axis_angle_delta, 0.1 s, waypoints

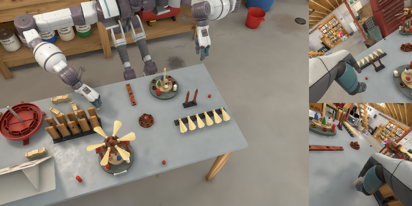R 589 -470 60, 6 4 -100, 86 50 7, 5, tips 21 38 153, 24 73 154, 9 54 88. L 657 194 276, 5 -1 -100, -99 13 -5, 22, tips 21 -28 153, 22 -87 154, 9 -54 93. Base. Camera 1475 -479 1299, -50 23 -83, 42 91 0

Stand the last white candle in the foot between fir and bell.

right position: -0.8 7.8 3.2; rotation: -0.01 0.00 1.00 9.8; gripper: 0.0; thumb: 0.1 1.4 -0.4; index: 0.2 -1.3 -0.4; middle: 0.0 0.0 -0.5
left position: 0.0 0.0 0.0; gripper: 2.2; thumb: 0.0 0.0 0.0; index: -0.1 -0.1 0.1; middle: 0.0 0.0 0.0
base: 0.0 0.0 0.0
